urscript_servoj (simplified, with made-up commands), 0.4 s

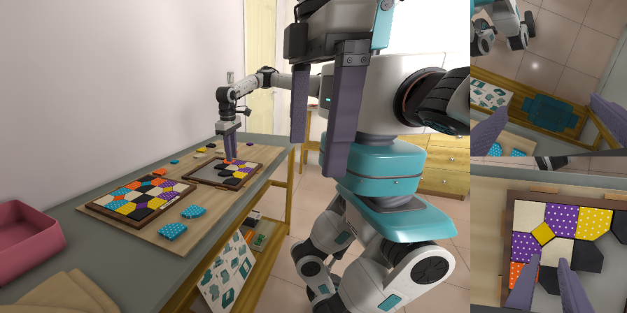R joints 105 48 -111 105 -83 84 -95, 440 -253 869, -5 -8 -100, 52 85 -9, 29. L joints 122 67 -84 118 120 -114 58, 322 300 1081, 0 0 -100, 0 100 0, 128. Torso joints 307. Base. Camera 440 590 1180, -2 -94 -34, -100 3 -4
right: servoj([1.8413, 0.8456, -1.9341, 1.8360, -1.4437, 1.4626, -1.6500])
right: rq_move(197)
left: servoj([2.1292, 1.1755, -1.4582, 2.0653, 2.0951, -1.9972, 1.0206])
left: rq_move(0)
set_torso([0.307])
set_base([0.000, 0.000, 0.0000])

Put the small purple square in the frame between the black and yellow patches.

right: servoj([1.9334, 1.0866, -2.0071, 1.8846, -1.4684, 1.5573, -1.7304])
left: servoj([2.1325, 1.1723, -1.4564, 2.0617, 2.0982, -2.0010, 1.0222])
set_torso([0.305])
